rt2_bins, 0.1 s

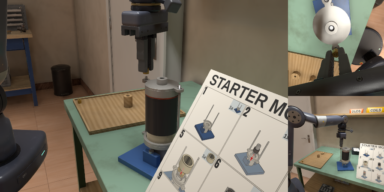R 526 -47 239, 0 0 -100, -51 -86 0, 12. Camera 577 -656 394, -9 93 -35, 100 9 -1

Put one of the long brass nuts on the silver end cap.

0 128 129 126 128 128 128 255
